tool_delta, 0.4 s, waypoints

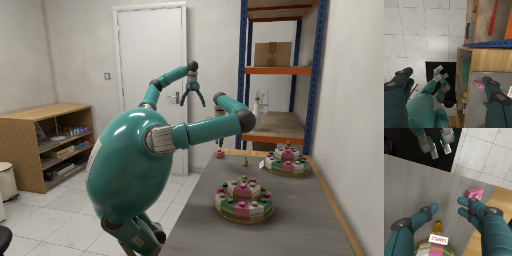R 147 408 1272, 1 100 0, -6 1 100, 36, tips 0 -27 145, 12 26 146, -12 26 146. L 3 247 1573, 0 100 1, 96 0 -29, 126, tips 0 75 145, 12 -74 147, -12 -74 147. Base. Camera 541, 0 25 97, 100 1 0

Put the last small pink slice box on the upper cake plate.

R489582546499499477501t500499500i500500500m500500500 L500500500500500500500 B500500500
